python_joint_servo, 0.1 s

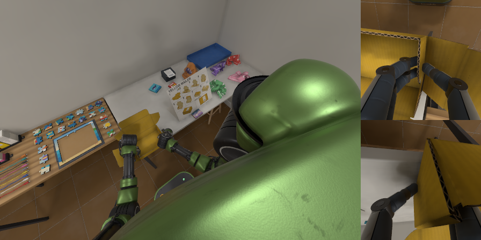R joints -20 -12 94 -46 -66 -58, 483 -152 24, 49 16 -86, -24 97 4, 5, tips 0 -12 145, 12 13 145, -12 7 143. L joints -26 4 88 -29 -101 -68, 462 76 51, 6 -17 -98, 2 98 -17, 0, tips 0 10 146, 12 -8 147, -12 -7 147. Torso joints 716. Base. Camera 85 -40 925, 41 -30 -86, -59 -80 0
right.servo_j([-0.355, -0.203, 1.637, -0.801, -1.149, -1.009])
right.gripper.move(0.005)
right.move_thumb(0.000, -0.012, 0.145)
right.move_index(0.012, 0.013, 0.145)
right.move_middle(-0.012, 0.007, 0.143)
left.servo_j([-0.446, 0.069, 1.545, -0.507, -1.771, -1.186])
left.gripper.move(0.000)
left.move_thumb(0.000, 0.010, 0.146)
left.move_index(0.012, -0.008, 0.147)
left.move_middle(-0.012, -0.007, 0.147)
torso.move(0.716)
base.move(0.000, 0.000, 0.000)

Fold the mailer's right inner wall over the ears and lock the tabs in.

right.servo_j([-0.358, -0.203, 1.630, -0.809, -1.144, -0.997])
right.gripper.move(0.000)
right.move_thumb(0.000, 0.008, 0.135)
right.move_index(0.012, 0.011, 0.146)
right.move_middle(-0.012, -0.014, 0.129)
left.servo_j([-0.431, 0.101, 1.491, -0.491, -1.782, -1.209])
left.move_thumb(0.000, -0.009, 0.136)
left.move_index(0.012, 0.007, 0.140)
left.move_middle(-0.012, 0.007, 0.140)
